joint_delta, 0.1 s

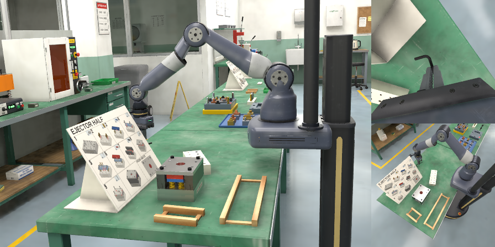R joints -7 65 61 0 54 -56, 628 66 81, 0 -1 -100, 89 -46 0, 6. Torso joints 592. Base. Camera 6 1712 531, 25 -95 -21, -97 -24 -5

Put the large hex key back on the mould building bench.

R495583381503535513494 B500500500
